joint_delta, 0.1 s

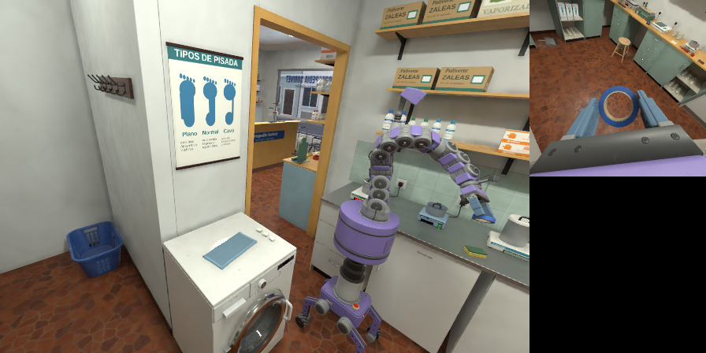R joints -16 -4 16 33 -94 25 -98, 465 -129 451, 54 -64 -55, -50 -77 40, 66. Torso joints 178. Base. Camera 392 -1333 857, -66 66 -36, 69 72 7

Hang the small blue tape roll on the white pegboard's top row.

R500499500500500500500495 B524499500
